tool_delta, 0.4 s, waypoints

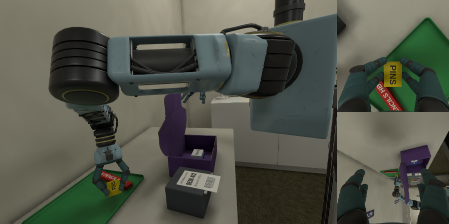R 133 145 996, -45 70 -55, 77 0 -64, 112, tips 19 -66 131, 19 66 131, -19 66 131, -19 -66 131. L -201 323 471, 9 97 -21, -91 0 -41, 25, tips 19 22 130, 19 -20 130, -19 -26 131, -19 26 131. Base. Camera 382, -2 20 98, 100 9 0

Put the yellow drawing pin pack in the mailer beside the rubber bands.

R500500500t500500500i500500500m500500500r500500500 L509500465500500500486t500494498i500509497m500516495r500484495 B500500500
